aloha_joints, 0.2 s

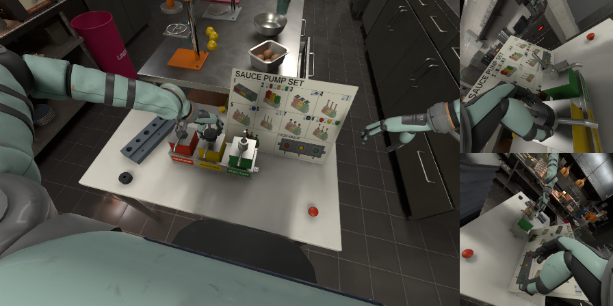R joints 36 69 -29 97 129 -86 -25, 441 -299 287, 0 0 -100, 26 97 0, 44, tips 12 11 105, 18 67 106, 3 67 106. L joints 73 67 -97 109 73 -28 28, 441 177 187, 0 0 -100, -64 77 1, 41, tips 12 -12 105, 20 -65 105, 5 -66 105. Torso joints 385. Base. Head 14 57. Camera 69 16 703, 52 13 -85, 24 -97 0
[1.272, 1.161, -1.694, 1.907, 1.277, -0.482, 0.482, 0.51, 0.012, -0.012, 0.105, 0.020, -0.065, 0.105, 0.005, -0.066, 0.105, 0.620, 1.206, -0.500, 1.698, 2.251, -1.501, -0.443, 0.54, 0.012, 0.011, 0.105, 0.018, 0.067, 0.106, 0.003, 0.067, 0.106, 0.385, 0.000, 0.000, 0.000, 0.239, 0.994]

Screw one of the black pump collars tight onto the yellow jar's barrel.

[1.266, 1.136, -1.677, 1.792, 1.882, -0.494, -0.313, 0.32, 0.011, -0.015, 0.105, 0.020, -0.063, 0.105, 0.005, -0.063, 0.105, 0.617, 1.203, -0.501, 1.698, 2.247, -1.499, -0.445, 0.55, 0.012, 0.011, 0.105, 0.018, 0.067, 0.106, 0.003, 0.067, 0.106, 0.387, 0.000, 0.000, 0.000, 0.237, 0.994]
